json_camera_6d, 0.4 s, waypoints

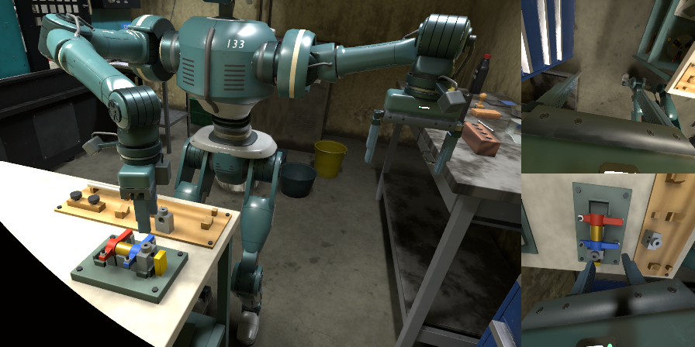R -209 81 598, -7 88 46, -7 -47 88, 48. L 260 -23 585, -7 88 47, -96 -18 19, 110. Base. Camera 488, 7 -88 -47
{"right": {"position": [-0.209, 0.081, 0.598], "rotation": [-0.995, -0.024, -0.095, -0.073, -0.468, 0.881], "gripper": 0.048}, "left": {"position": [0.260, -0.023, 0.585], "rotation": [-0.256, 0.440, -0.861, -0.964, -0.183, 0.194], "gripper": 0.110}, "base": [0.000, 0.000, 0.000]}

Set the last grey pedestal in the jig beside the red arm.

{"right": {"position": [-0.212, 0.058, 0.665], "rotation": [-0.661, 0.317, -0.681, -0.748, -0.358, 0.559], "gripper": 0.048}, "left": {"position": [0.260, -0.023, 0.585], "rotation": [-0.256, 0.440, -0.861, -0.964, -0.182, 0.194], "gripper": 0.110}, "base": [0.000, 0.000, 0.000]}
